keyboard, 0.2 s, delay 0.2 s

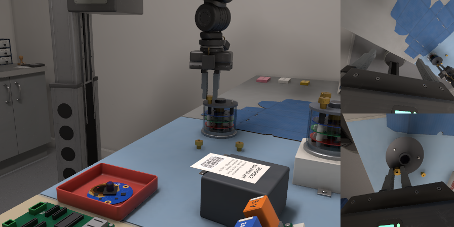R 113 192 920, 0 100 0, 94 0 -33, 18. L 355 -118 1329, 0 100 0, -18 0 -98, 110. Base. Camera 1130, 0 26 97, 100 -1 0

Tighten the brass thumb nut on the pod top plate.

R> e9 x9
